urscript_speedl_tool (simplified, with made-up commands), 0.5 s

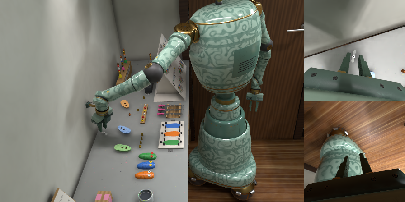R 577 1396 1809, -13 93 -35, 93 -1 -36, 30. L -382 1023 1284, -20 97 15, 59 0 81, 23. Base. Camera 1866, -6 56 82, 99 11 0

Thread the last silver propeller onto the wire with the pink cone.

right: speedl(in_tool([0.000, 0.000, 0.000, 0.00, 0.00, 0.00]), a=5)
right: rq_move(185)
left: speedl(in_tool([-0.010, 0.001, 0.046, 0.00, 0.00, 0.01]), a=5)
left: rq_move(201)
set_base([0.000, 0.000, 0.000])
